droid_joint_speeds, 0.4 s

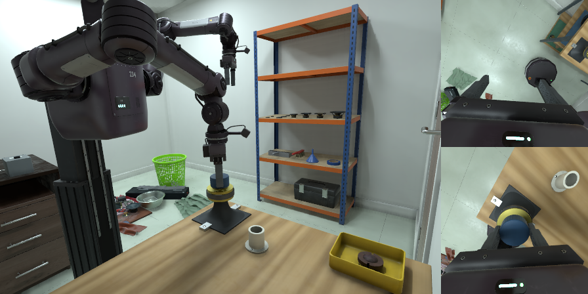R joints 101 13 -111 97 -70 8 -22, 441 -11 133, 1 0 -100, 27 -96 0, 59. L joints 2 146 -6 92 -84 55 91, 373 488 451, 0 0 -100, 0 -100 0, 110. Torso joints 756. Base. Camera 643 -669 385, -28 94 -21, 96 27 -5

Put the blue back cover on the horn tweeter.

[0.00, 0.01, -0.01, -0.01, 0.02, 0.03, 2.07, 0.58, 0.00, 0.00, 0.00, 0.00, 0.00, 0.00, 0.00, 0.00, 0.001, 0.000, 0.000, 0.000]
